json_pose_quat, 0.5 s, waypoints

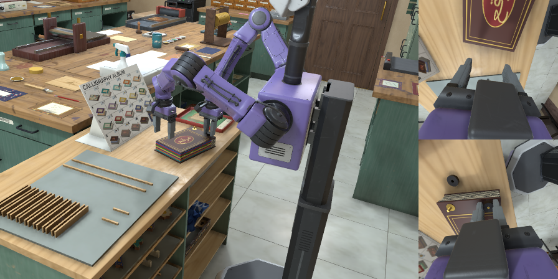R 395 -210 867, 0 1 -100, -97 25 0, 23. L 520 1 923, -2 -5 -100, -94 34 0, 71. Base. Camera -95 1331 1614, 27 -86 -44, -94 -34 8
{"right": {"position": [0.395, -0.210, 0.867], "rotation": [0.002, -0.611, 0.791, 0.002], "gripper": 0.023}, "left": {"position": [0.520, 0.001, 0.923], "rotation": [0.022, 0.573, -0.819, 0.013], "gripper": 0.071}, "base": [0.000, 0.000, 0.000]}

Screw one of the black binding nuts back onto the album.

{"right": {"position": [0.394, -0.209, 0.866], "rotation": [0.001, -0.890, 0.456, 0.003], "gripper": 0.035}, "left": {"position": [0.520, 0.000, 0.923]}}
